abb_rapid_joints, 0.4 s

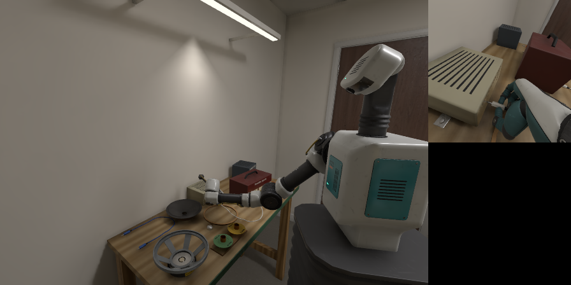R joints 33 13 50 -33 -81 127, 531 -494 25, 36 -22 -91, -51 -86 0, 1, tips 18 35 106, 19 56 108, 7 45 63, -10 43 56, -22 42 51. Torso joints 439. Base. Camera 326 591 646, 17 -96 -22, -98 -18 0
MoveAbsJ [32.7,13.3,50.4,-32.9,-80.7,126.8], vmax, fine, tool0;
g_MoveTo 0.7;
Set_thumb [17.9,34.7,106.2];
Set_index [18.7,55.9,107.8];
Set_middle [6.8,45.0,63.3];
Set_ring [-10.1,42.7,56.3];
Set_little [-21.8,41.8,50.9];
Set_torso [438.7];
Set_base [0.0,0.0,0.0];

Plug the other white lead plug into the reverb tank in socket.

MoveAbsJ [33.9,13.4,48.2,-33.1,-79.8,127.1], vmax, fine, tool0;
g_MoveTo 0.0;
Set_thumb [18.7,39.9,104.0];
Set_index [19.6,50.6,105.4];
Set_middle [6.8,45.1,63.9];
Set_ring [-10.3,42.2,56.7];
Set_little [-21.4,41.8,50.9];
Set_base [0.1,0.0,0.0];
